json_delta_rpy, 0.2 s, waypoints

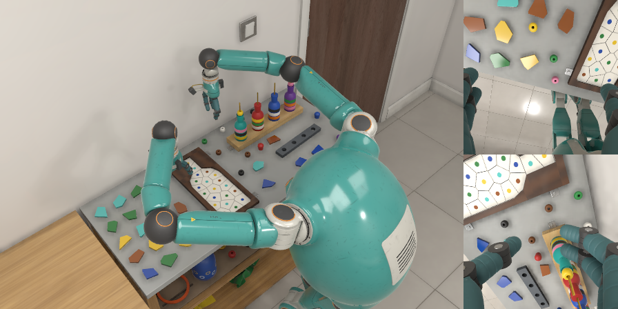R 603 -114 257, 0 1 -100, 86 -52 0, 41, tips 0 -30 145, 12 28 146, -12 29 146. L 476 240 252, 0 0 -100, 0 -100 0, 126, tips 0 75 145, 12 -74 147, -12 -74 147. Base. Camera -335 909 1434, 45 -54 -71, -79 -61 -4

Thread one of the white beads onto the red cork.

{"right": {"position": {"x": -0.4, "y": 0.5, "z": 0.4}, "thumb": {"thumb_x": 0.0, "thumb_y": 0.3, "thumb_z": -0.2}, "index": {"index_x": 0.0, "index_y": 0.1, "index_z": -0.1}, "middle": {"middle_x": 0.0, "middle_y": 0.1, "middle_z": -0.1}}, "left": {"position": {"x": -0.4, "y": 0.5, "z": 0.1}}, "base": {"forward": 4.2, "left": 31.9, "turn_left": 1.0}}
